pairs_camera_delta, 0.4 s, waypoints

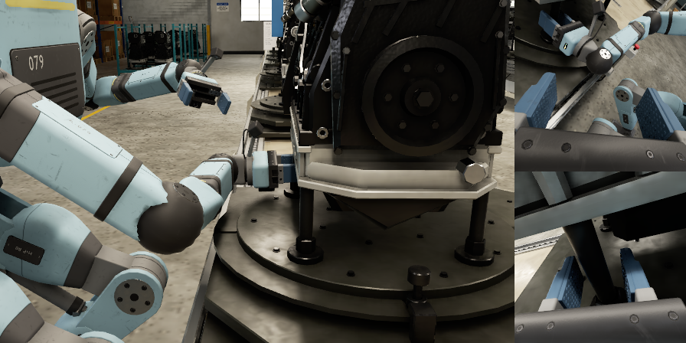R 94 -9 1115, 100 -4 -1, 1 37 -93, 46. L -124 -174 1263, 35 55 -76, -85 -15 -50, 94. Camera 1045, -1 -96 -28

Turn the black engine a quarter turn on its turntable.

R: position x=+2 y=+0 z=+0 rotation rx=+0.0 ry=-0.1 rz=+0.0 grip=-40 | L: position x=+0 y=+0 z=+0
